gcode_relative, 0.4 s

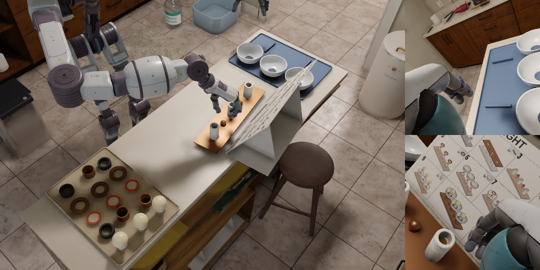R 756 164 105, 0 0 -100, 77 64 0, 31, tips 21 32 153, 34 84 154, 9 83 154. L 382 612 194, 1 0 -100, -70 -71 0, 119, tips 22 14 152, 34 -130 153, 9 -130 155. Camera 1557 -551 1267, -50 38 -78, 60 80 0

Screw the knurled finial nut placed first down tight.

T1 G91 G1 X1.5 Y-4.9 Z-19.6 A0.2 B0.3 C0.1 S30.9
T2 G91 G1 X0.0 Y0.1 Z0.0
